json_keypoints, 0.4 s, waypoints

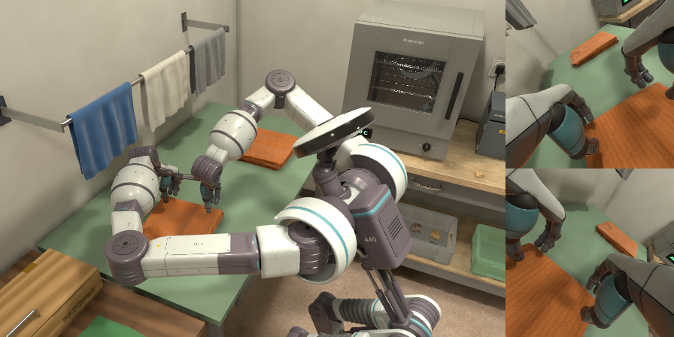R 608 49 878, -3 7 -100, 47 -88 -8, 37, tips 21 30 153, 30 87 154, 6 87 154. L 772 107 877, -3 8 -100, -31 95 8, 37, tips 22 -29 153, 30 -86 155, 6 -86 154. Base. Camera -285 977 1938, 49 -66 -57, -79 -61 1
{"right": {"points": [611.8, 40.9, 997.5, 594.5, 74.0, 880.0, 621.0, 24.1, 875.7], "thumb": [21.5, 29.6, 152.9], "index": [29.5, 86.7, 154.4], "middle": [5.9, 86.5, 154.4]}, "left": {"points": [776.3, 97.4, 996.8, 763.5, 133.4, 879.6, 780.8, 79.7, 874.9], "thumb": [21.6, -29.3, 153.1], "index": [29.8, -86.3, 154.8], "middle": [6.1, -86.4, 154.2]}, "base": [0.0, 0.0, 0.000]}

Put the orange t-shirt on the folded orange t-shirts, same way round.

{"right": {"points": [618.7, 14.8, 999.1, 602.1, 46.6, 881.2, 628.2, -3.5, 877.6], "thumb": [21.5, 28.8, 152.9], "index": [29.4, 86.6, 154.5]}, "left": {"points": [786.1, 73.6, 998.4, 773.9, 108.8, 880.8, 791.5, 54.8, 876.6], "thumb": [21.5, -28.8, 152.9], "index": [30.0, -86.6, 154.4], "middle": [6.0, -87.1, 154.3]}, "base": [-0.1, 0.0, 0.000]}
